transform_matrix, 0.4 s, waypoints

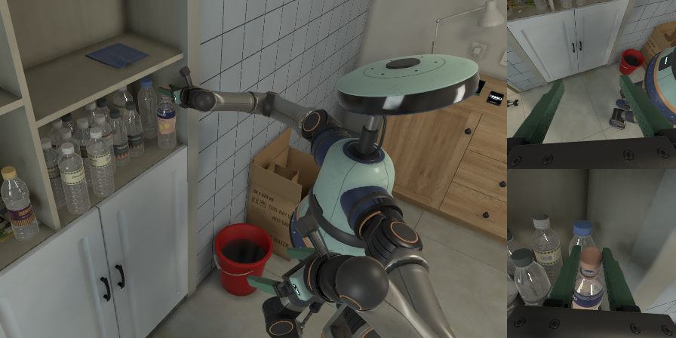R 474 -589 238, 44 -86 -27, -89 -45 -1, 30. L 350 319 372, 26 -71 -66, -88 -45 14, 80. Camera 552 811 988, -22 -76 -61, -97 22 9
right matrix: 0.112 -0.893 0.435 0.474 -0.242 -0.450 -0.860 -0.589 0.964 -0.009 -0.267 0.238; gripper: 0.030
left matrix: 0.391 -0.883 0.258 0.350 -0.544 -0.448 -0.709 0.319 0.743 0.137 -0.656 0.372; gripper: 0.080

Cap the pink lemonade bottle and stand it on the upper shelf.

right matrix: 0.113 -0.892 0.438 0.475 -0.241 -0.453 -0.859 -0.589 0.964 -0.009 -0.266 0.228; gripper: 0.001
